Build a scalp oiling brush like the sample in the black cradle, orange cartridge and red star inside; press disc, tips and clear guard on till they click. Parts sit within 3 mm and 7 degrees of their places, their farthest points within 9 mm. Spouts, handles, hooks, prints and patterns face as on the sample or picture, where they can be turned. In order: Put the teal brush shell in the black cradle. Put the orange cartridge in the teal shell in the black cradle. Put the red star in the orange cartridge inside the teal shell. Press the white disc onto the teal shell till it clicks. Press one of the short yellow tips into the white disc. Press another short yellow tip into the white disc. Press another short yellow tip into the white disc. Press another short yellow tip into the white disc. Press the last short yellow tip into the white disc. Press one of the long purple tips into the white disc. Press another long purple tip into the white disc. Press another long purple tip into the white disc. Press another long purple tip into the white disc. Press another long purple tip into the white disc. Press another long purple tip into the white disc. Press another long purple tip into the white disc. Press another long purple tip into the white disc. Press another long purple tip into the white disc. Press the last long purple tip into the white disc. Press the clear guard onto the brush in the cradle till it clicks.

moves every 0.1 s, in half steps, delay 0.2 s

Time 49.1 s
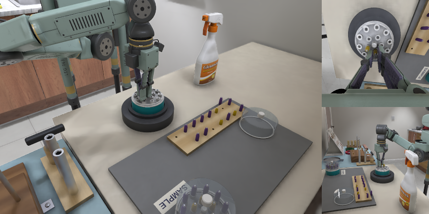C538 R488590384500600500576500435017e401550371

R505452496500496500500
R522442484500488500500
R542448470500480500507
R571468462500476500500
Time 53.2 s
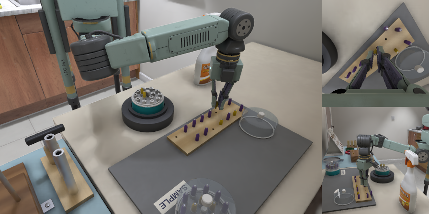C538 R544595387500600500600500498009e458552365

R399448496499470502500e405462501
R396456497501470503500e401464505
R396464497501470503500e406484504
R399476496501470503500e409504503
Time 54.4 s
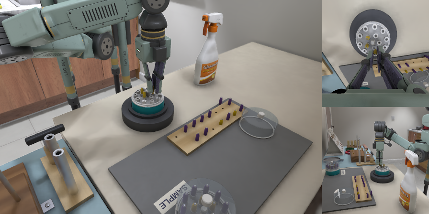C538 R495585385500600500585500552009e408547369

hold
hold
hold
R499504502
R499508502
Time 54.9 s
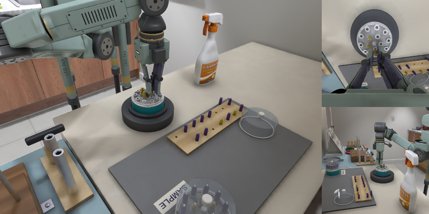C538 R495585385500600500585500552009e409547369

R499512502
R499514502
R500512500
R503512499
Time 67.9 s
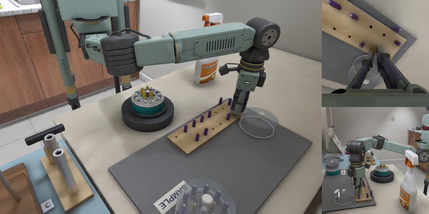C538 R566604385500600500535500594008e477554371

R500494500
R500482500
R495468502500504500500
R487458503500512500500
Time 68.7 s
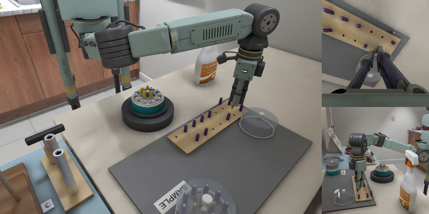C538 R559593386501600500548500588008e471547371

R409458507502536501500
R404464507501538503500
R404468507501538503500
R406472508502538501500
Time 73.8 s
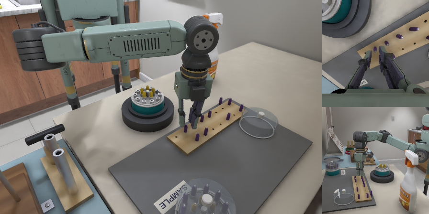C538 R521599363499600500598500518020e432548363

R498524499
R498528499
R500520500
R500510500
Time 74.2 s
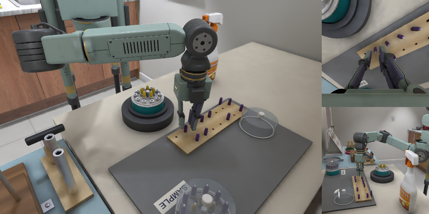C538 R521602363500600500598500518020e431550363

hold
hold
R500500500500500500480
hold
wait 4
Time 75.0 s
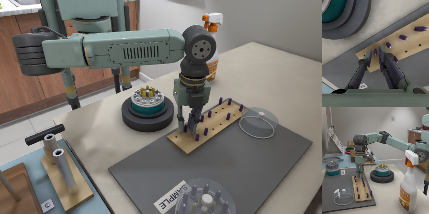C538 R521604363500600500598500518020e431551363

hold
hold
hold
hold
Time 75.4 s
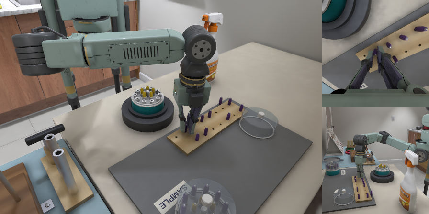C538 R521604363500600500598500518009e431551363

hold
hold
R500492500
R500476500
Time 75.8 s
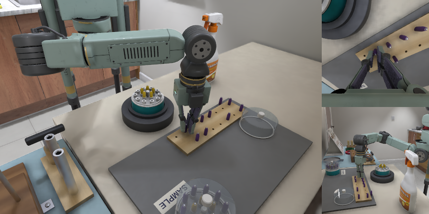C538 R521604363500600500598500518009e431551363

R496460503
R492448507
R478440520
R462436539
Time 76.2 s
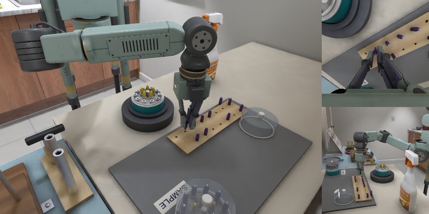C538 R520597363500600500598500518009e431547364

R447440551500498500500
R439448559
R438462560
R441478558e447484520
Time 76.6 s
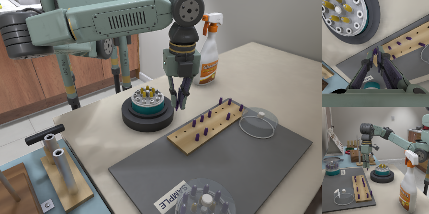C538 R508583374501600499598500519009e421541367

R451496547
R468510531
R486514513
R495510504
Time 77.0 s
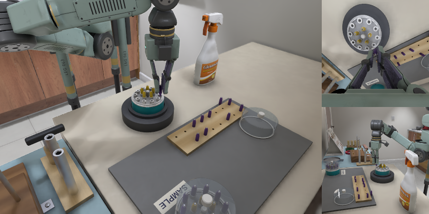C538 R500583383500600500598500519009e412540370

hold
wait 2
R502502501
R502506501
R502512501
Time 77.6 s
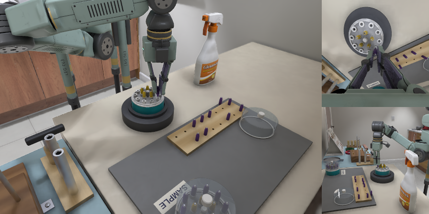C538 R500584383500600500598500519009e412540370

R500514500
R501512498
R501510498
R501518498
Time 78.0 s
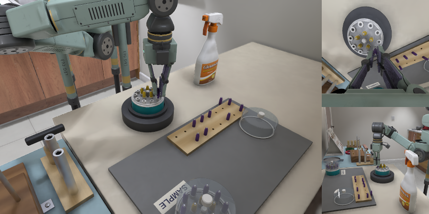C538 R500585383500600500598500519009e412541370

R500524500
R500520500
hold
hold
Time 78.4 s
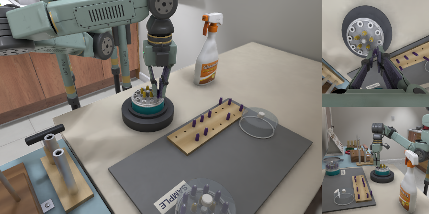C538 R500587383500600500598500519009e412542369

R500504500
R500500500500500500510
R500500500500500500505
hold
hold
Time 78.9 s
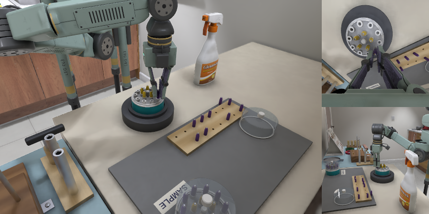C538 R500587383500600500598500519012e412542369

R502498501
R500484500
R501468498
R507462495
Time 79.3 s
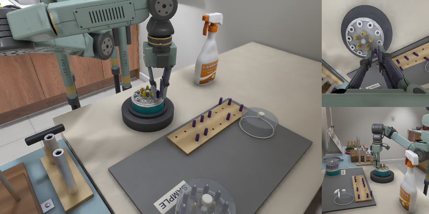C538 R500586383500600500598500519014e412541370

R518464491500498500506
R541480481
R566500468500496500500
R581528460500496500500
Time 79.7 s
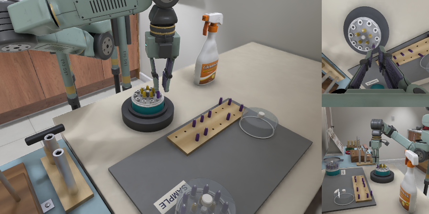C538 R506579380500600500598500520020e416539370

R584552458498496499500
R580570458498496499500
R574576461498496499500
R555568472499496497500
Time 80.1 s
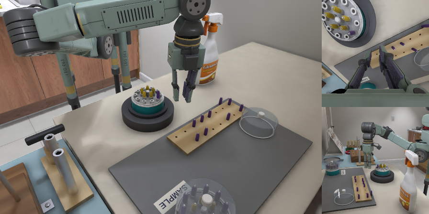C538 R521588373499600500597501523020e432542366

R532552485
R513528493
R503510499498498499500
hold
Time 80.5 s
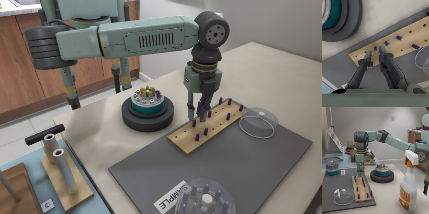C538 R529599369500600500597500525020e439548363

hold
R498512499
R498522499
R498526499
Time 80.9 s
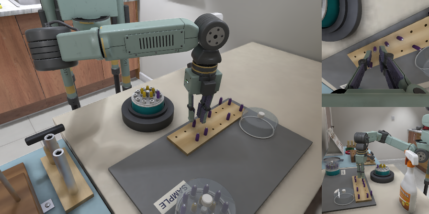C538 R528600369500600500597500525020e439548363

R501518498
R500510500
R500504500
hold
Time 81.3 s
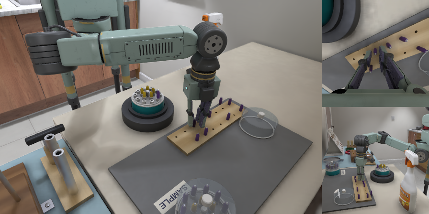C538 R528604369500600500597500525020e438550363

R500500500500500500480
R500500500
hold
hold
hold
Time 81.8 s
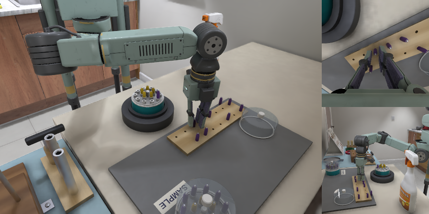C538 R528604369500600500597500525010e438550363

hold
R500498500
R500486500
R497472501
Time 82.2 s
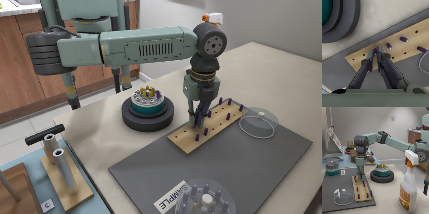C538 R528604369500600500597500525009e438550363

R493458505
R486452513e488470510
R472446533
R457444554502498501500
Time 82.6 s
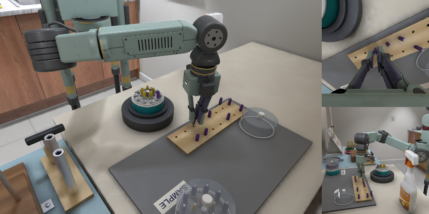C538 R527597370500600500597500525009e437546364

R446446567502496501500
R442452569
R434458563502498501500
R428470549502498501500
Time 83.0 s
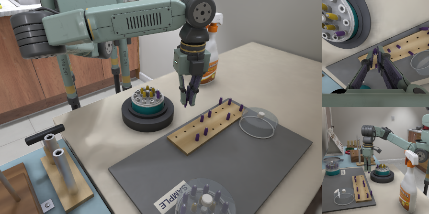C538 R516585382501600500596499527009e428540367

R432484528
R444496512501498503500
R468510502
R487518498
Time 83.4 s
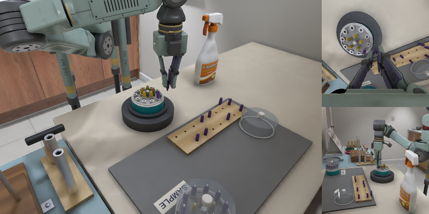C538 R504581389501600500596499528009e416539369

R498514499
hold
hold
hold
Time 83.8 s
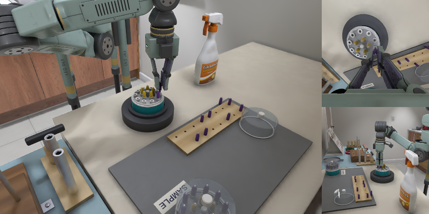C538 R501584389500600500596500529009e415540369

R498504499
R498506499
R500512500
R500514500
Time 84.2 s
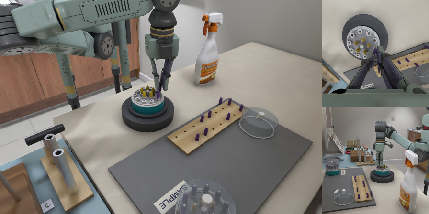C538 R501584389500600500596500529009e415541369

R500512500
R501510498
R501518498
R500524500
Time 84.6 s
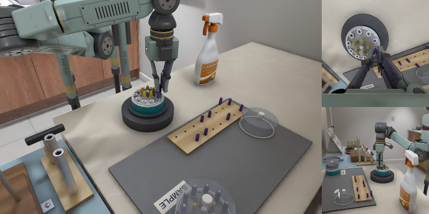C538 R501586389500600500596500529009e415541369

hold
R500514500
hold
hold
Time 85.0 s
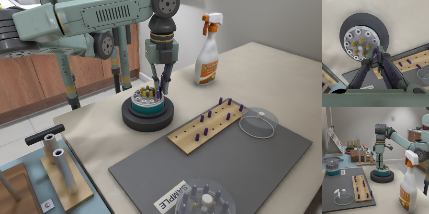C538 R501587389500600500596500529009e415542368

R500506500
R500502500500498500510
R500500500500498500504
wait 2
R500496500
R501476498e498484508
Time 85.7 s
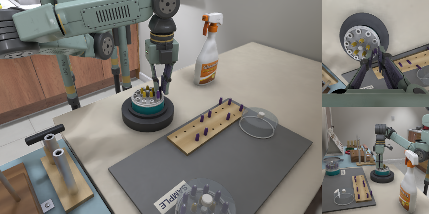C538 R501587389500600500596500529013e415542368

R505454498500502500500
R522448491500504500500
R542458483500508500507
R564490472500508500500
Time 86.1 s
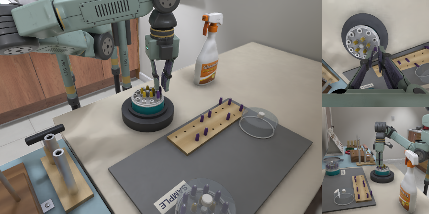C538 R503580388500600500596500528013e417538370

R580520467500510500500
R586546463500510500500
R589562462498510499500
R583570464498508499500
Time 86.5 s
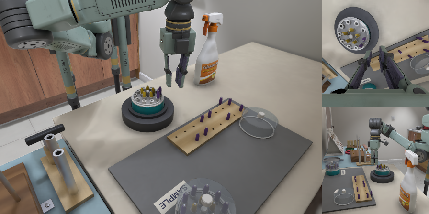C538 R516581383500600501597500522020e431537368

R577574468499508497500
R557564477499508497500
R531548487498506499500
R512526495
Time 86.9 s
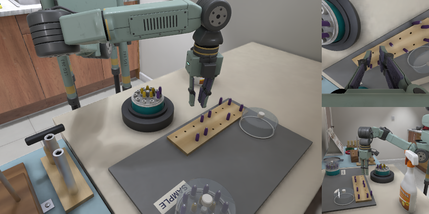C538 R534596376499600501599500515020e444544365

R503512499
hold
R500500500
hold
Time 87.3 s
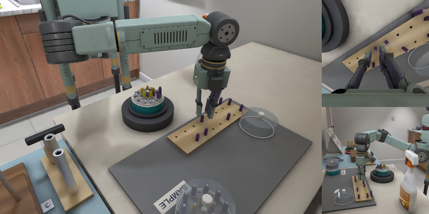C538 R535599375500600500599500514020e446545365

hold
R501512498
R503522499
R502526501
R502520501
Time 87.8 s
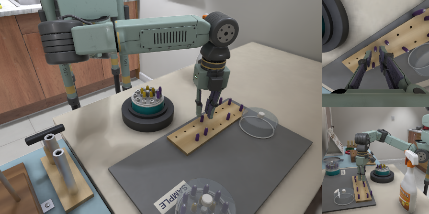C538 R535601375500600500599500514020e446546365

hold
R500504500
hold
R498500499501500498480
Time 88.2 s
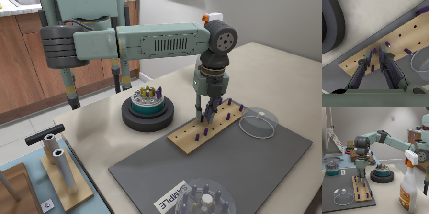C538 R536604375500600500599500514020e446547364

hold
R500500500
hold
hold
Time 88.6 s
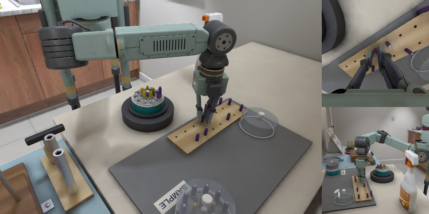C538 R535604375501600500599499514010e445547364

hold
hold
hold
R500492500
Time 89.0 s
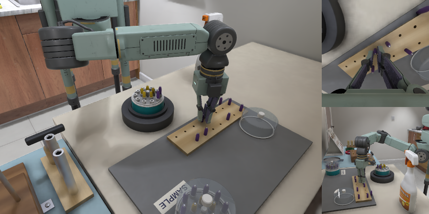C538 R536604375501600500599499514009e446547364

R500478500
R496460500
R484444501500502500500
R461436498500504500500
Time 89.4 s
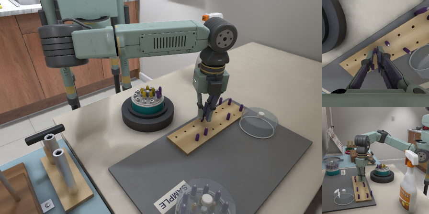C538 R535598375501600500599499514009e445546365

R430436491499506502500
R404444485501506503500
R391456480502506501500
R387464483502506501500e391488521
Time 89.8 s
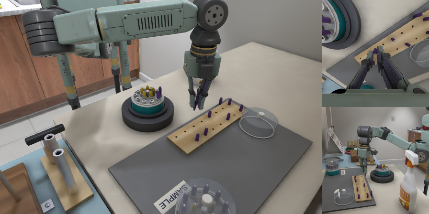C538 R522587373501600500599499511009e433540367

R386468494501506503500
R396474514501506503500
R404484534501506503500
R425498541502506501500
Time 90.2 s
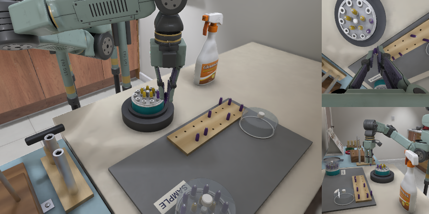C538 R497580373501600500600499506009e411538371

R454512533
R481520520502502501500
R495522509
R499516502
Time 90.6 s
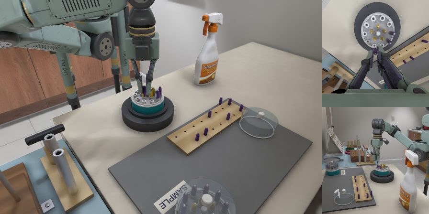C538 R489582378501600500600499504009e400540375

R500508500
hold
hold
R500504500
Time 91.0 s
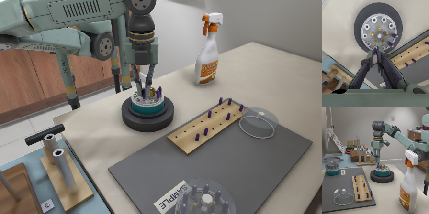C538 R489584379500600500600500504009e400541375

R503508499
R502512501
R502514501
R500512500
R498514499
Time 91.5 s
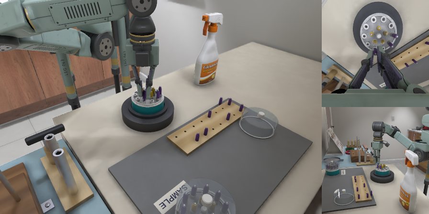C538 R489585379500600500600500504009e400541374

R500522500
R500528500
hold
R501512503
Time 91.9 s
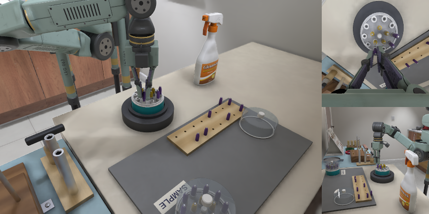C538 R489587378500600500600500504009e400542374

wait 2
R502506501
R502502501500500500510
R502502501500500500504
hold
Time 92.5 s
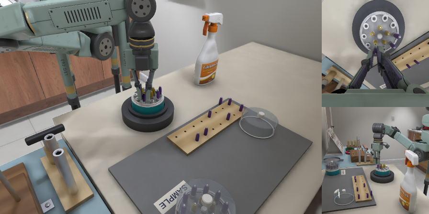C538 R489587378500600500600500504009e400542374

hold
R500494500
R500474500
R504454497500502500500e506472510
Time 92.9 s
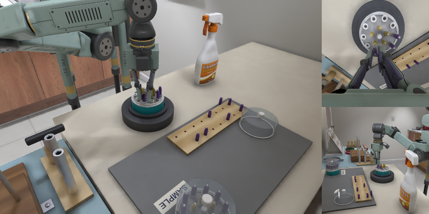C538 R489588378500600500600500503013e400542374

R520454488500510500500
R538466474500518500507
R559490463500522500500
R571510453500524500500e571504471
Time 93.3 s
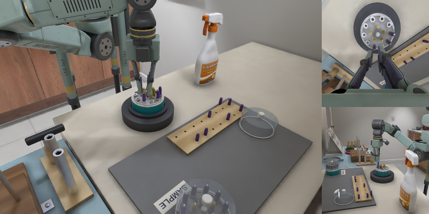C538 R493579376501600500600499497014e404536375

R577528450500524500500e578526461
R578542448500524500500e579530464
R578550448498524499500
R577554450498524499500
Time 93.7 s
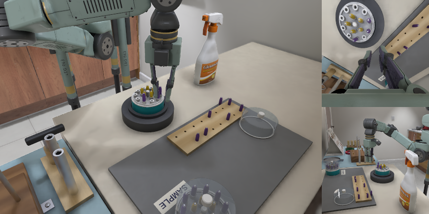C538 R507582367500600501598500482020e420539368

R576556451498524499500
R570556455498522499500
R550548467498518499500
R527538482498514499500
